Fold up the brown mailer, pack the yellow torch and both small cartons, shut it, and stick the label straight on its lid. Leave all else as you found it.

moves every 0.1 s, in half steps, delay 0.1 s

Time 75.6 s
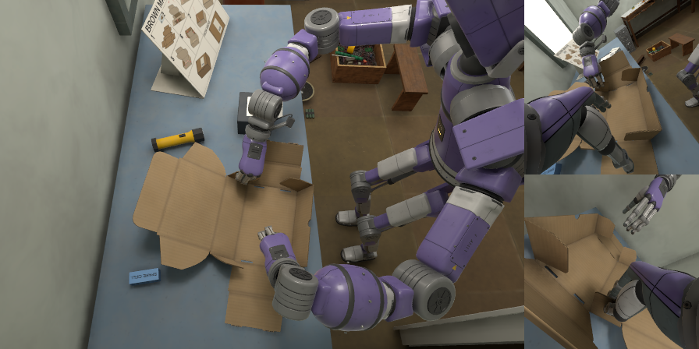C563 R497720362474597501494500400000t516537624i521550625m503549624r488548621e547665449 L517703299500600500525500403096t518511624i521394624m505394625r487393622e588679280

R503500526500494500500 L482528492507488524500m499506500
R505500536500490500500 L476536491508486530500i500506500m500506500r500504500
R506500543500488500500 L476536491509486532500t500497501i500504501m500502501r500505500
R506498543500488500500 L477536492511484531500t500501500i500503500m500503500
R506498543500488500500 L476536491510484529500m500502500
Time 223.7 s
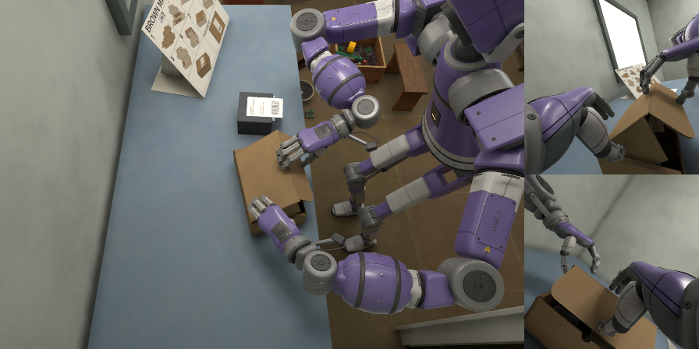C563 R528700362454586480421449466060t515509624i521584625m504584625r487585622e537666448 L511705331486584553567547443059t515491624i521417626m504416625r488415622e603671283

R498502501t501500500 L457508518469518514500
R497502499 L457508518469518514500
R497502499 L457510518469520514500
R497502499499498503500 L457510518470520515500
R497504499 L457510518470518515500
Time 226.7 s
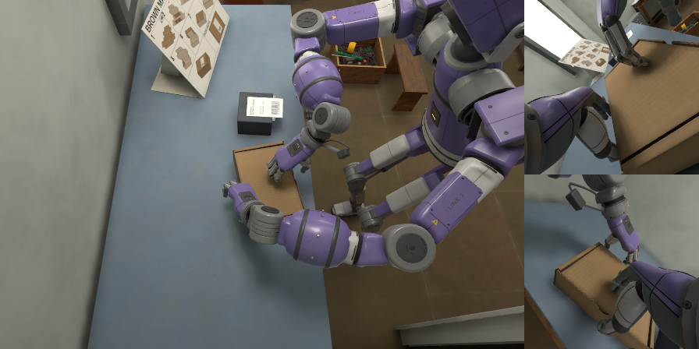C563 R528715362508600503407509463059t515509624i521584625m504582625r487585622e536664445 L491723341471596505528514405060t515491624i521416626m504416625r488415622e580671299

R496468509499500505500t500511500i500489500m500490500r500490500 L485466495t500490500i500509500m500510500r500510500e485476502
R492450526496502516500t500513500i500488500m500488500r500488500 L486442487499500498500t500488500i500512500m500512500r500512500
R485458555488504535500t500510500i500490500m500495500r500489500 L503426473499498494500t500497500i500501500m500501500r500506500
R480476578482506549500t500502500i500496500m500496500r500494500 L527428459500496488500i500502500m500501500r500501500
R484488585482508557500t500502500i500497500e512510585 L550446446500494479500t500497500i500503500m500503500r500502500
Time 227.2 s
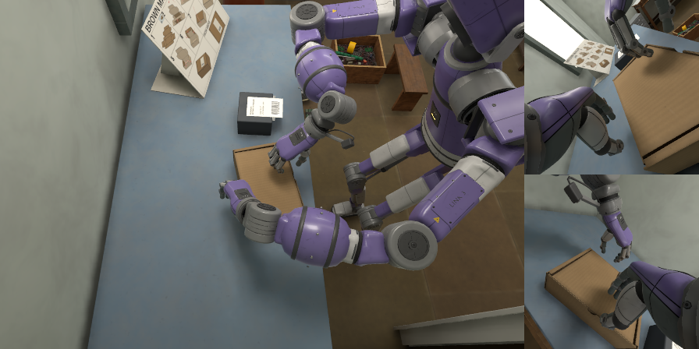C563 R525707369491600498407491465034t515522624i521571625m504572625r487571622e536661456 L490711337474596505529513405042t515482624i521425626m504424625r488426622e579663296

R494492577482508557500t500499500i501500500m500499500e516516572 L566468439500492472500t500496500
R504496567482506557500t500505500i500497500m500499500e519526556 L572480433501490469500t500499500i500501500m499500500
R518500555482506557500t500502500i500499500e519540533 L573482435501490469500t500496499i500503499m500501499
R532504539482506557500t500503500i500498500m500498500e517552506 L572482437500490468500t500498500i500501500m500501500
R543506531480506558500t500499500i500501500m500499500e526576497 L564484442498492473500
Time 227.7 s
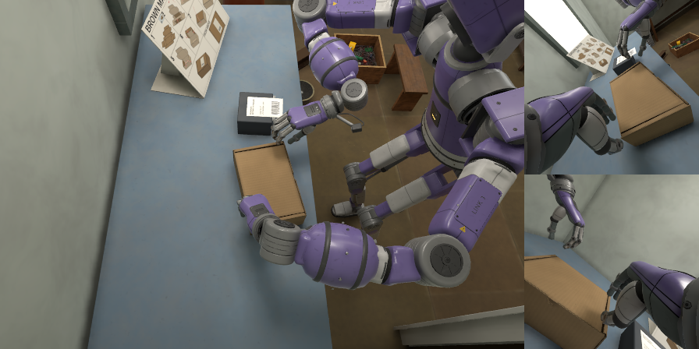C563 R523705385449585486419447474029t515525624i521568625m504569625r487570622e540666468 L506704322494600504538506408036t515479624i521429625m504427625r488428622e587658288

R548506523479506556500m500501500e540596498 L535492468500496484500i500499500
R545508522484508548500t500499500m500501500e548592503
R529506514491504528500e531554501
R509504504497502511500e512518500 L498500501
hold
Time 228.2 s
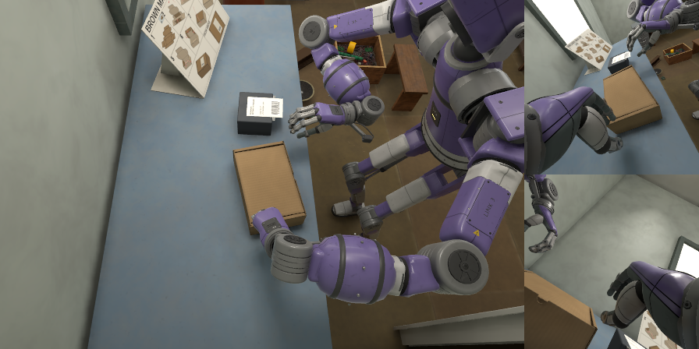C563 R533704391418554480448416487031t515524624i521569625m504569625r487570622e548685468 L515702315507600503542500409034t515477624i521429625m504429625r488428622e591656286

R499500498
hold
hold
B496499492
B488498477
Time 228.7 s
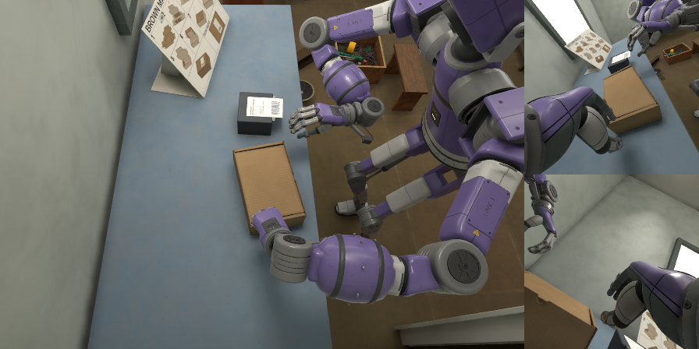C563 R533705391418553480449415488031t515524624i521569625m504569625r487570622e549685468 L514702315507600503541500409034t515477624i521429625m504429625r488428622e591656286

B478497458
B470497444
B465497436
B466497438
B471497446
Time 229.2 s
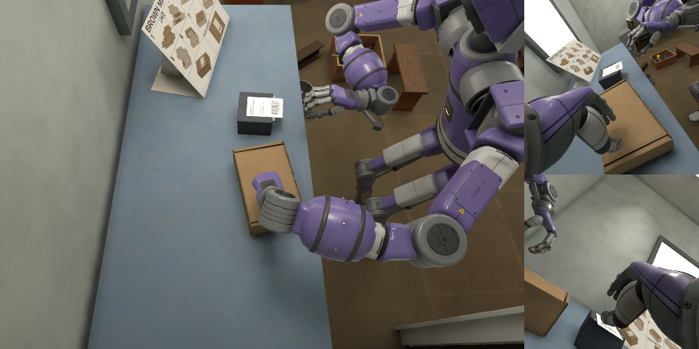C563 R545705413415553494447415497031t515524624i521569625m504569625r487570622e570685484 L514702341507600502525500403034t515477624i521429625m504429625r488428622e585656297

B480497462
B490499480
hold
hold
hold
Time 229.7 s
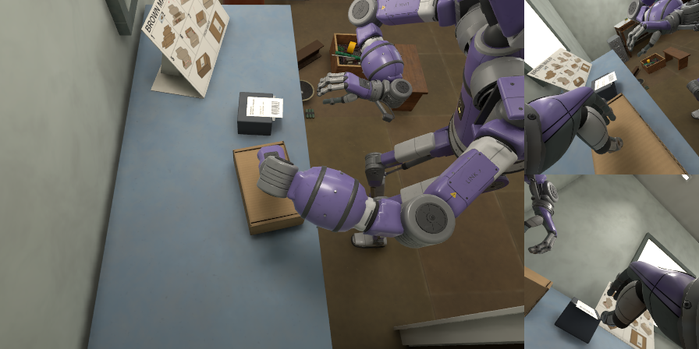C563 R553705424415553502447415502031t515524624i521569625m504569625r487570622e590685494 L516702355507600501516500401034t515477624i521429625m504429625r488428622e582656307

hold
hold
hold
hold
R461526500e518514511
R423552498e531528514
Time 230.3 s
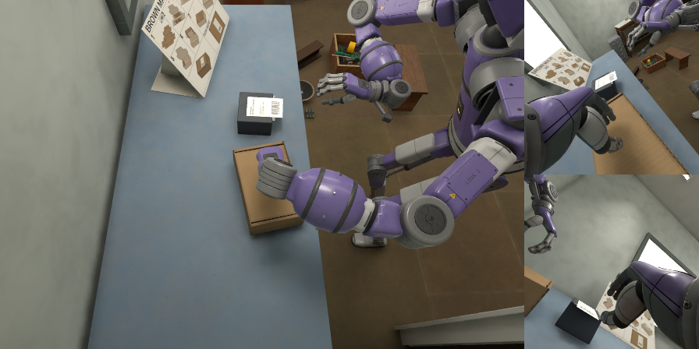C563 R553705424415553502447415502031t515524624i521569625m504569625r487570622e589685494 L516702355507600501516500401034t515477624i521429625m504429625r488428622e582656307

R403566503
R409562502
R440540500500500500500
R477516500
hold
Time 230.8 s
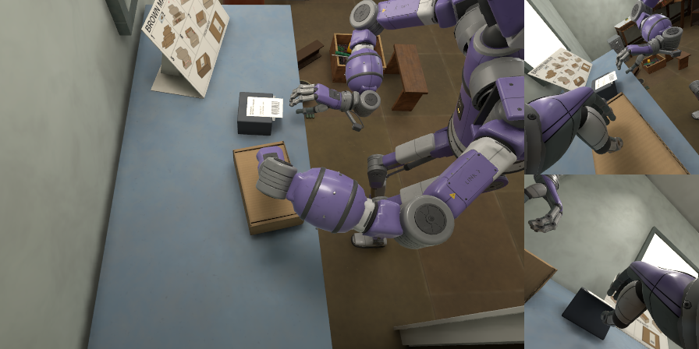C563 R534718424415553503447415502031t515524624i521569625m504569625r487570622e593690494 L516702355507600501516500401034t515477624i521429625m504429625r488428622e582656307

hold
hold
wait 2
R501498497
hold
hold
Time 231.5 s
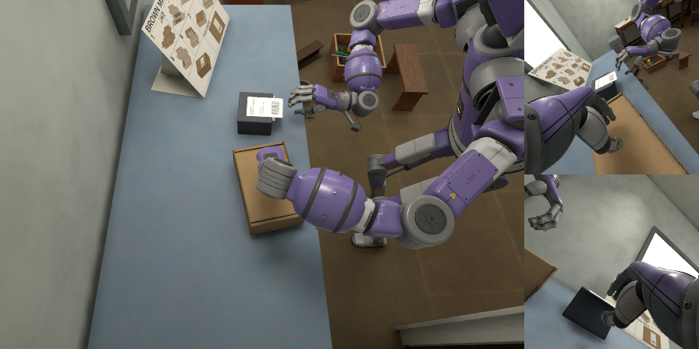C563 R533718424415553503447415502031t515524624i521569625m504569625r487570622e592690494 L516702355507600501516500401034t515477624i521429625m504429625r488428622e582656307

hold
R480500502t500504500i500496500m500495500r500494500
R460500502e486488496
R454500501t500504500i500496500m500495500r500494500e485486495
R461500500t500504500i500496500m500495500r500494500e488488495
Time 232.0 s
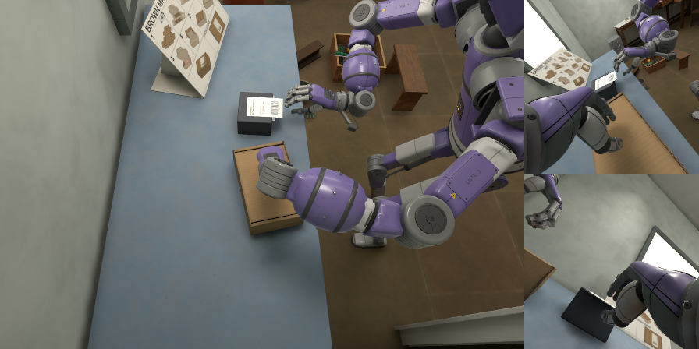C563 R529718424415553503447415502025t515527624i521567625m504566625r487566622e591689493 L516702355507600501516500401034t515477624i521429625m504429625r488428622e582656307

R463500500t500504500i500496500m500495500r500494500
R468500500t500504500i500496500m500495500r500494500
R479500500t500504500i500496500m500495500r500494500
Rt500504500i500496500m500495500r500494500
Rt500504500i500495500m500495500r500494499
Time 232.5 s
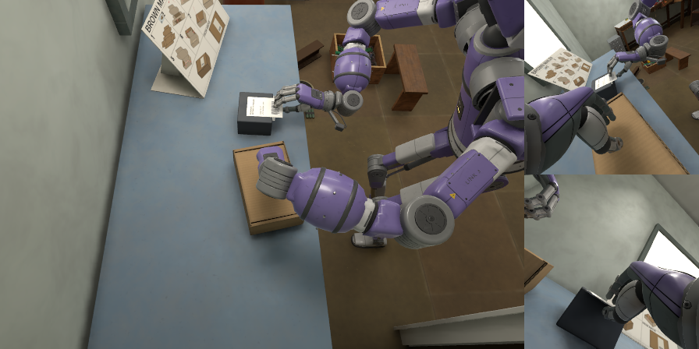C563 R521718424415553503447415502012t515532624i521561625m504558625r487557622e589687492 L516702355507600501516500401034t515477624i521429625m504429625r488428622e582656307

Rt499504500i500495500m500495500
Rt499504500i500495500m500495500
Rt500499500i500495500m500500499
Rt500502500i500499500m500498499r501498500
Rt501508498i500498499m500496498r501497500
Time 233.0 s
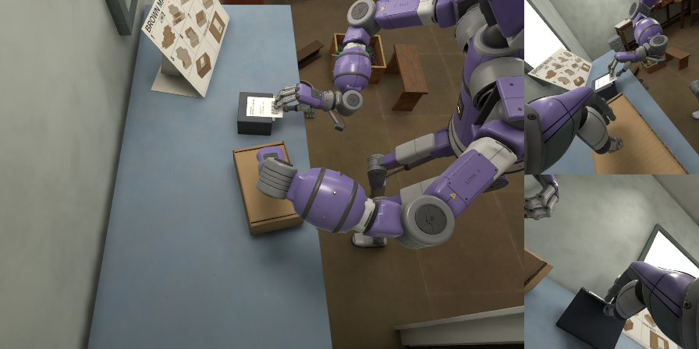C563 R521718424415553503447415502004t515536625i521554626m504554626r487551621e589687492 L516702355507600501516500401034t515477624i521429625m504429625r488428622e582656307

Rt501514495i500496497m500495498r501499500
Rt501516495i499493497m500494498r500498499
R503496501t501513495m501494497r500496498 L497500483500496500500
R507484500t501511496m501493497 L491500452500490500500
R516468500i500493497 L488500426500486500500
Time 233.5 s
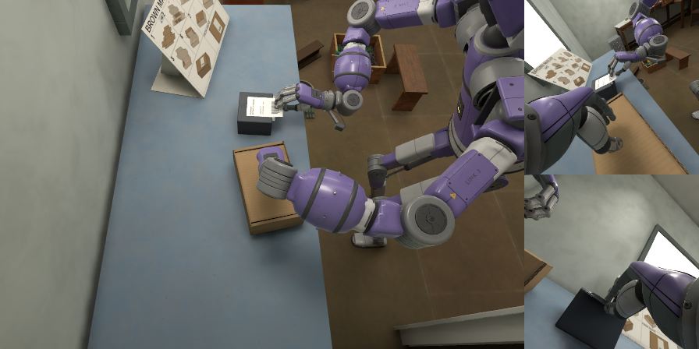C563 R521717424415553503447415501000t515540624i520553625m504554626r487551622e589687492 L516702354507600501517500401034t515477624i521429625m504429625r488428622e582656306

R526452497i500493497r501496498e496482514 L488500419500486500500
R526438489500498500500e490476510 L488500419500486500500
R522426478500496500500r500500501e485474502 L485500418500484500500
R513426458500494500500e477480483 L487500438498488501500
R499430431500492500500e465482460 L494498466
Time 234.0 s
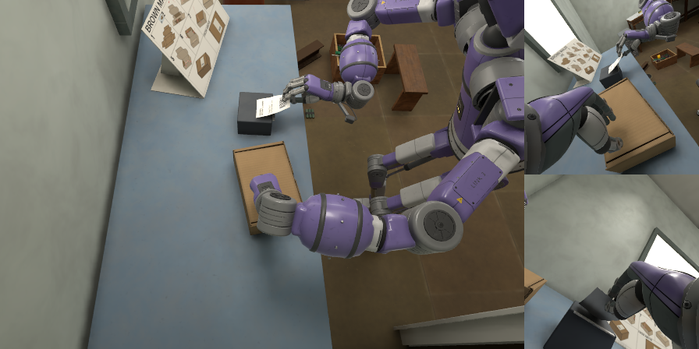C563 R526702421415553501447415500000t515541623i521553625m504551625r488547621e586681493 L511702332507600503531500405034t515477624i521429625m504429625r488428622e585655303

R486450409500488500500e461488437
R477468396500486500500r500499499e462494423 L500500500
R474484390500486500500e466498418
R472490387500486500500e472498415
R470490388498486501500e476494415
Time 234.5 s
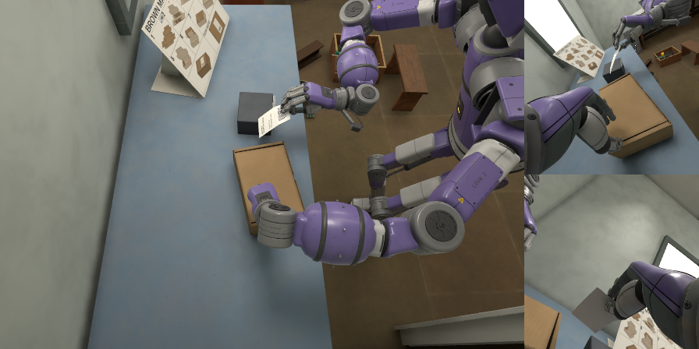C563 R522693399416553493447415495000t515541623i521553625m504551625r488547621e578680479 L511702330507600502532500405034t515477624i521429625m504429625r488428622e585655303

R469490386498484501500e481492412
R470492388500484500500e485490414
R469490386500484500500e490486411
R477492412500488500500
R488494451
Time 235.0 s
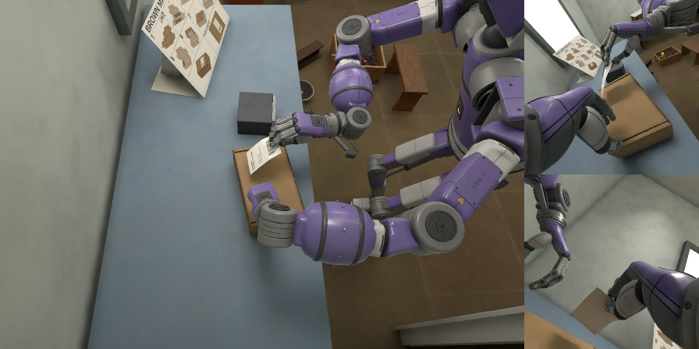C563 R514691370417553483448415489000t515541623i521553625m504551625r488547620e573677456 L511702330507600502532499405034t515477624i521429625m504429625r488428622e585655303

hold
hold
hold
hold
hold
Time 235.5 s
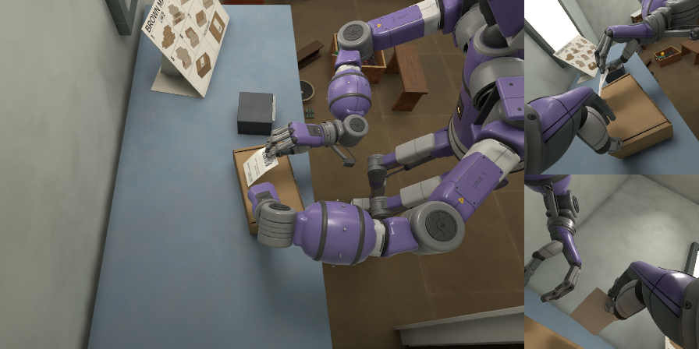C563 R513690364418553480448415488000t515541623i521553625m504551625r488547620e573677451 L511702330507600502532500405034t515477624i521429625m504429625r488428622e585655303

L497500499
hold
hold
hold
R501510502505498501500 L497504511
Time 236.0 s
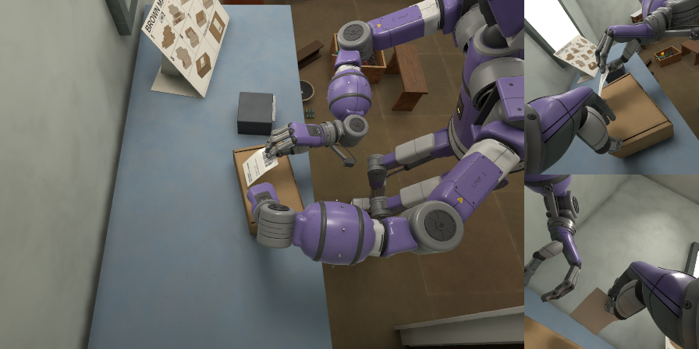C563 R513690364418553480449415487000t515541623i521553625m504551625r488547620e573677452 L511702330507600502532500405034t515477624i521429625m504429625r488428622e585655304

R503522501514498504500 L495506524
R503528501516498504500 L495506531
R503526501515498503500t500509497i500492497 L495506528
R503518501510498501500 L496504516
hold
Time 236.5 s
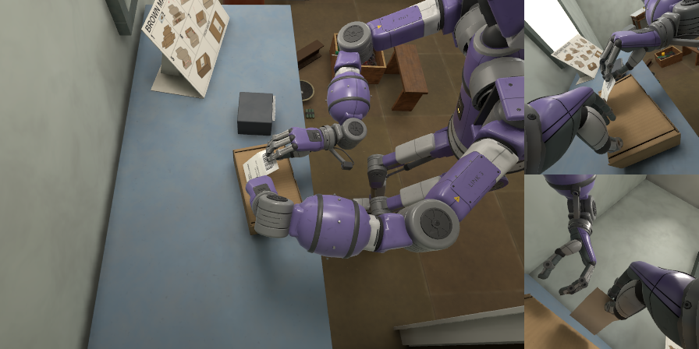C563 R513695364417553485451416477000t515541623i521552625m504551625r488547620e574678452 L510704336507600502532499405034t515477624i521429625m504429625r488428622e583656305

hold
hold
R503516501e502504496 L499502505
R508530502498502501500e506512494 L497504511
R515538503e510520497 L497506515
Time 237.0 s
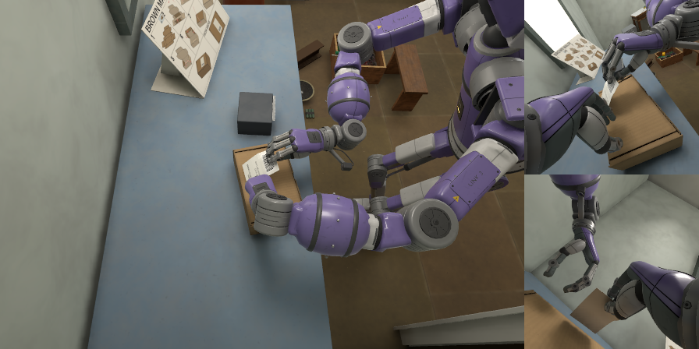C563 R514698364417553485451416477000t515541623i522552625m504551625r488547620e574678452 L509704336507600502532500405034t515477624i521429625m504429625r488428622e583656305

R521536504e510522501 L497504515
R524536505e511520503 L497504515
R525534507e511520503 L495504515
R519532505e510518501 L495506515
R516532504e510518501 L496506514
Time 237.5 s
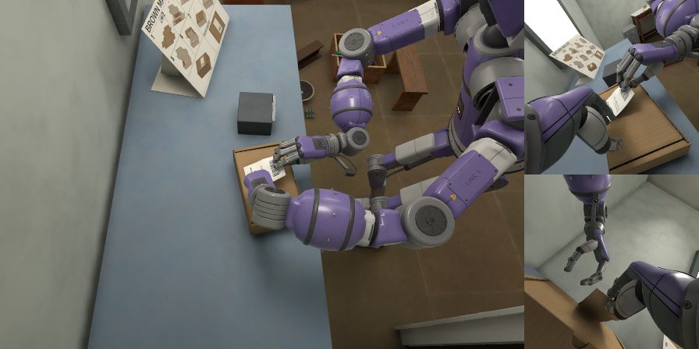C563 R520707365416552485451416478000t515541623i522552625m504551625r488547620e577684452 L508705341507600502532500405034t515477624i521429625m504429625r488428622e582657307

R512528505e509514499 L496504514
R511524503e507512500 L498504513
R505516501499500498500 L498504508
hold
hold
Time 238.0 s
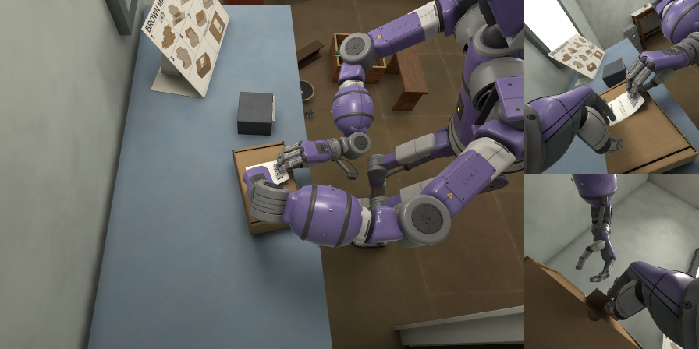C563 R522712366416553485451416478000t515541623i522552625m504551625r488547620e578687452 L508706343507600502532499405034t515477624i521429625m504429625r488428622e581657308

hold
Rt500507498i499495498m500497499 L493506527
R499498498t500502499i500498499m500499499 L485512555
R497496499t500499500i500501500m500501500 L482514568e479506528
R496494498t500499500i500501500r500502500 L483514563e479504528
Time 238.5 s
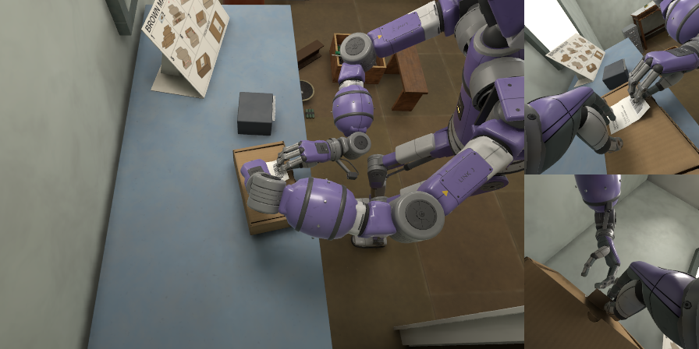C563 R521712366417553485451416478000t515540623i522552625m504552625r488547620e578686452 L506708352507600502532499405034t515477624i521429625m504429625r488428622e578658311

R496494498t500498500i500502500m500502500r500503500 L486520552e482502524
R496494498t500497500i500503500m500503500r500504500 L490526538e489510520
R497494499t500493500i500506500m500508500r500508500 L493526525e495514515
R497494499t500487500i500511500m500512500r500513501 L496524514e499514510
R497496499t500486500m500510500 L499524505e500510504
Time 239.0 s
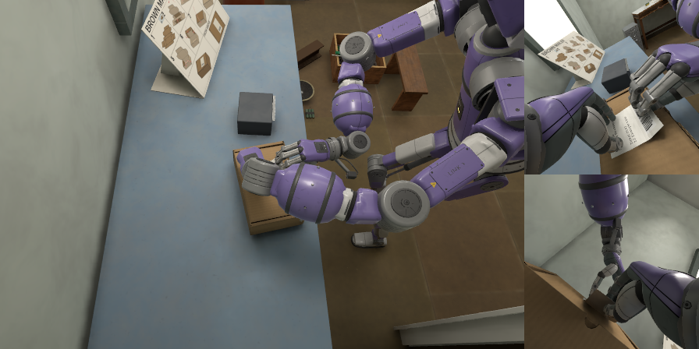C563 R520710365417553485451416478013t515532624i521559624m504560625r488556620e578685451 L503714361507600502532500405034t515477624i521429625m504429625r488428622e575661317

R497496499t500488500i500507501r500511501 L500518500
Rt500492500 L500514500500498500500
Rm500501500 L501512497m500498501
R500500500t500499501
R503500501t500501501 Lm500497502
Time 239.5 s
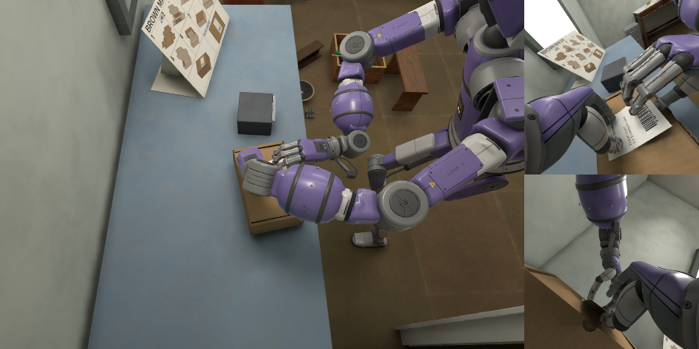C563 R520710365416553485451416478032t515520624i521566625m504566625r488567621e577685451 L503715362506600503532500405033t515478624i521429625m504430624r488428622e575661317

R504500500t500502501
R504500500t500503500 Lm499496502
R504500500t500503500
R505500501t500503500
Rt500503500 Lm499495503
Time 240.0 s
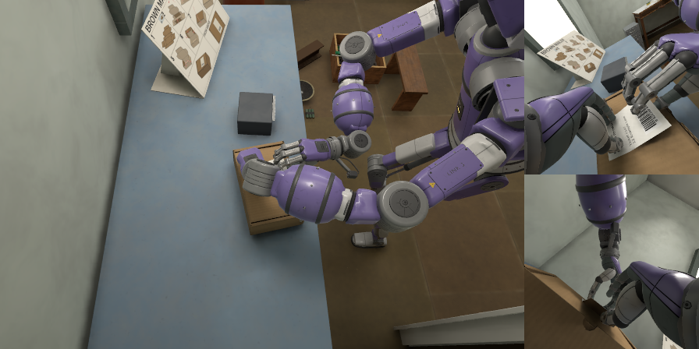C563 R521710366416553485451416478028t515523625i521566625m504566625r488567621e578686452 L503715362506600503532500405033t515478624i521429625m504430624r488428622e575661317

Rt500503500
hold
Lm499494503
R498502501t500501500
Lm499493503
hold
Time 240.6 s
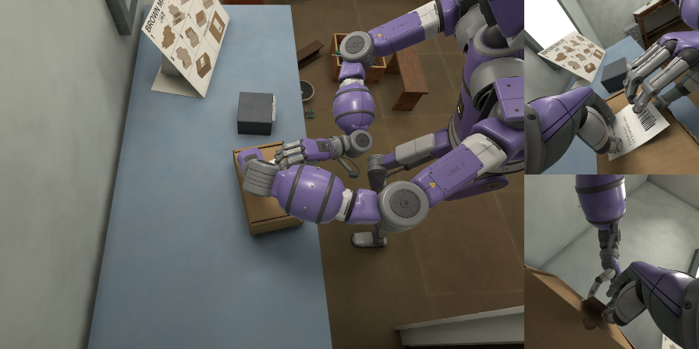C563 R522710366416553485451416478024t515527625i521566625m504566625r488567621e578686452 L503715362506600503532501405033t515477624i521429625m504430625r488428622e575661316

Lm500492503
hold
R497502499 Lt500501500
Lm499491503
hold
Lm499491504
Lm499491504
hold
R501502502 Lm499490503
R505502501 Lt500499500
R508502502
R511500503 L502512499m499489504
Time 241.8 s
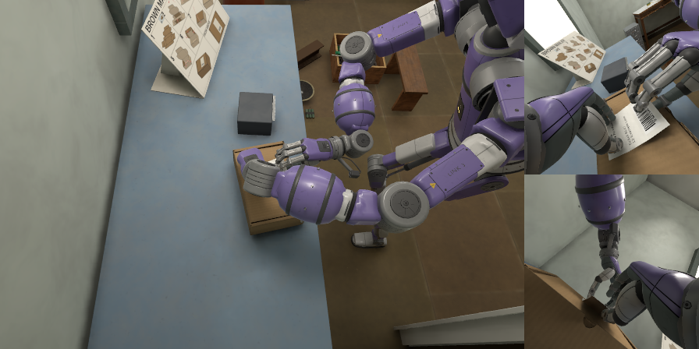C563 R523710366416553485451416478024t515527625i521566625m504566625r488567621e578686452 L503715362506600503532501405034t515478624i521429625m504430625r488428622e575661316

R515500505 L504512500
R519502505 L513512502m500489504
R524502505e500500504 L525514507
R522494518501498497500 L533514509
R513480539499494491500 L536514507
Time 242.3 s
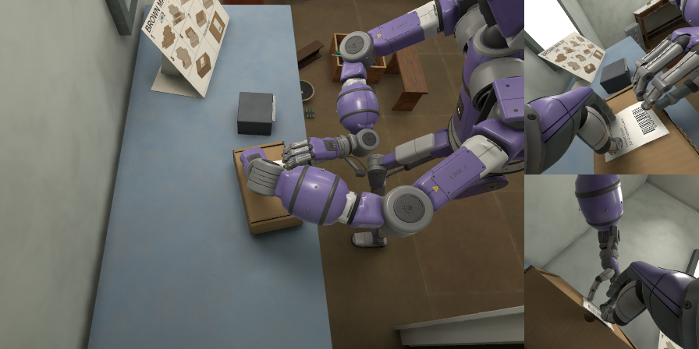C563 R528710367417553485451416478024t515527625i521566625m504566625r488567621e578687454 L506714362505600503533501406035t515477624i521429625m503426626r488428622e577661314

R507470561497490483500 L537516509m501494502
R506458578497486479500e488454606 L537516509m502496501
R507452588497484474500e494440621 L537516509m502498501
R507450593498484473500e506434623 L536516507m502500501
R507462572499488478500e513446599 L536514507m501501501
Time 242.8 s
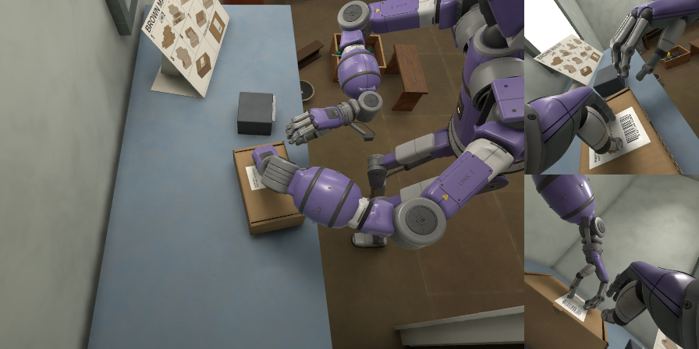C563 R531701385429566475439425474024t515527625i521566625m504566625r488567621e576678476 L513715364505600503533502406037t515477624i521429625m504422626r488428622e582662308

R505480536498494489500 L536514507m501503501
L535514505m501503500
R499500498500500500500 L535514505m501503500
R497500499 L530502504
L519478501m500501501
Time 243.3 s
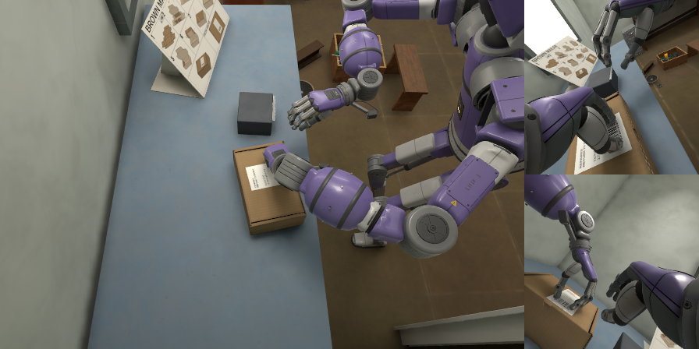C563 R532697392435571471435429471024t515527625i521566625m504566625r488567621e579671488 L521715366505600503533501406034t515477624i521429625m504428625r488428622e586661304

L513458479
L514448448m499501499
L520454419
L523460408e545472462
L524464405
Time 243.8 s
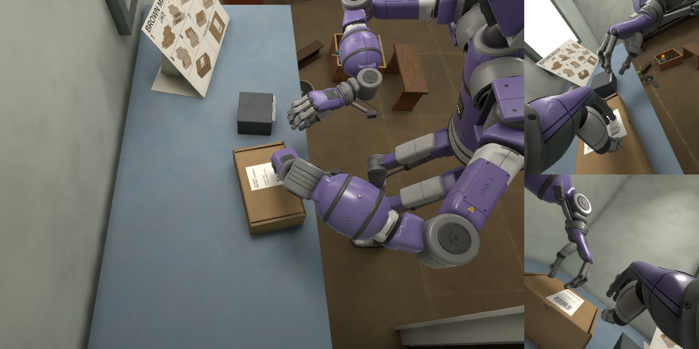C563 R532697392435571471435429471024t515527625i521566625m504566625r488567621e578671488 L526705354506600502533500405034t515477624i521429625m504429625r488428622e592657298

L526462404
L525462403
L525464403
L521472424
L509484460
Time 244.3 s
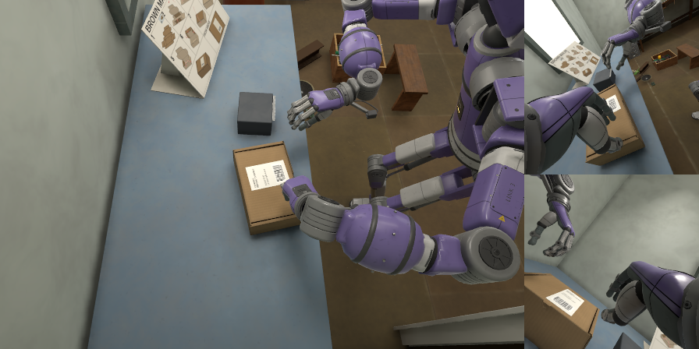C563 R532697392435571471435429471024t515527625i521566625m504566625r488567621e578671488 L532695329506600502533500405034t515477624i521429625m504429625r488428622e605651289

hold
hold
hold
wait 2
R503500501
hold
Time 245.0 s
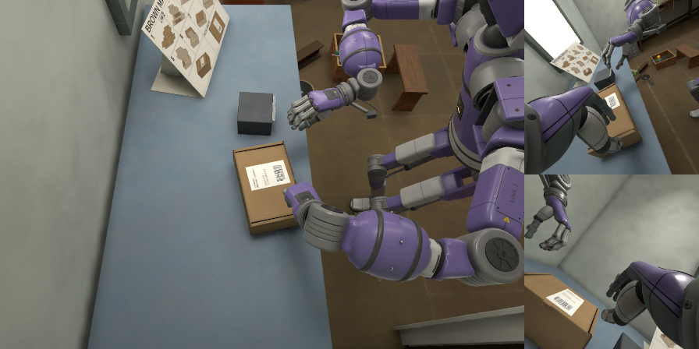C563 R532697392435571472435429471024t515527625i521566625m504566625r488567621e578671488 L532695327507600502532500405034t515477624i521429625m504429625r488428622e605651289

hold
hold
hold
hold
hold
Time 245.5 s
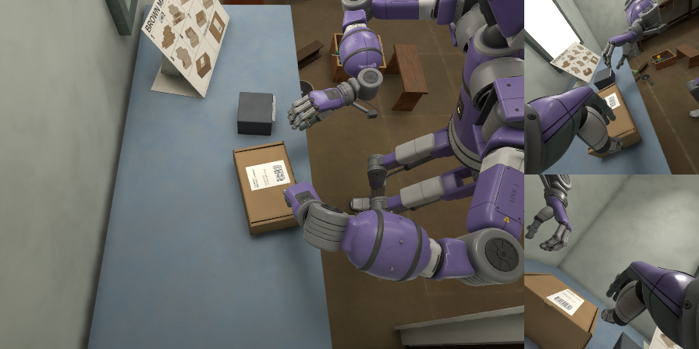C563 R532697392435571471435429471024t515527625i521566625m504566625r488567621e578671488 L532695327507600502532500405034t515477624i521429625m504429625r488428622e605651289

hold
hold
hold
hold
hold
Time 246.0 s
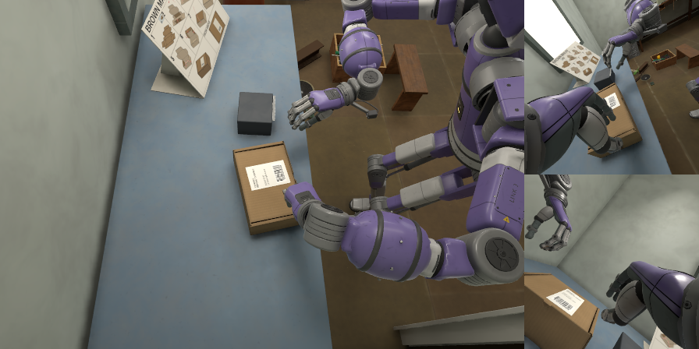C563 R532697392435571472435429471024t515527625i521566625m504566625r488567621e579671488 L532695327507600502532500405034t515477624i521429625m504429625r488428622e605651289

done
